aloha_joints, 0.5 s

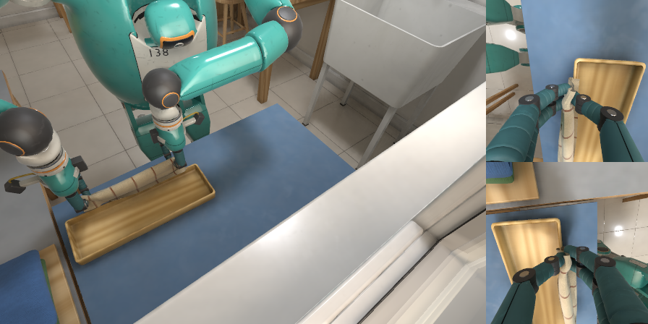R joints 62 86 -74 120 -95 72 52, 329 -342 66, -10 0 -100, -99 4 10, 0, tips 0 -8 146, 12 4 147, -12 4 148. L joints 83 9 -76 84 -101 87 89, 333 -119 62, -10 0 -100, 99 -3 -10, 0, tips 0 9 145, 12 -3 147, -12 -5 146. Torso joints 484. Base. Camera 775 -249 615, -49 38 -78, 57 82 5
[1.446, 0.162, -1.327, 1.469, -1.760, 1.518, 1.547, 0.00, 0.000, 0.009, 0.145, 0.012, -0.003, 0.147, -0.012, -0.005, 0.146, 1.077, 1.497, -1.294, 2.101, -1.650, 1.249, 0.901, 0.00, 0.000, -0.008, 0.146, 0.012, 0.004, 0.147, -0.012, 0.004, 0.148, 0.484, 0.000, 0.000, 0.000]

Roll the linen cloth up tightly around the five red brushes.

[1.461, 0.149, -1.328, 1.372, -1.760, 1.509, 1.470, 0.00, 0.000, 0.002, 0.142, 0.012, 0.005, 0.144, -0.012, -0.001, 0.145, 1.089, 1.449, -1.282, 2.015, -1.642, 1.255, 0.861, 0.00, 0.000, 0.007, 0.139, 0.012, -0.008, 0.142, -0.012, -0.009, 0.142, 0.484, 0.000, 0.000, 0.000]
